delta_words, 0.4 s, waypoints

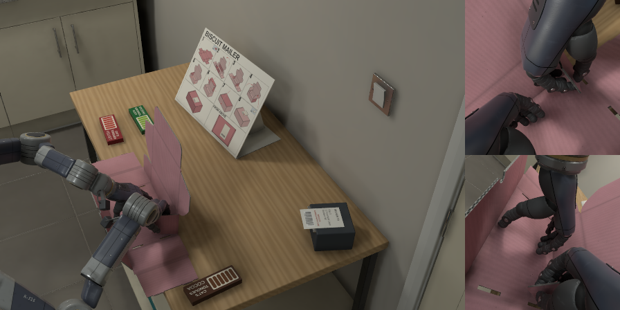R -223 1237 1111, 21 98 4, -17 0 99, 4, tips 12 46 122, 21 59 124, 4 72 125, -12 73 122, -28 74 109. L -298 1256 1178, 1 100 0, -91 1 -42, 78, tips 14 1 124, 21 -92 126, 4 -93 125, -12 -94 122, -27 -94 107. Base. Camera 2092, 0 65 76, 100 0 0

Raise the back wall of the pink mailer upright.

R down 17 tipnear 8 tipright 1 close 4t505515493i500486494m500500500r500500500l500500500 L left 1 down 11 away 1 tipleft 1 open 1t501499500i500500500m500498501r500500500l500498499 B500500500
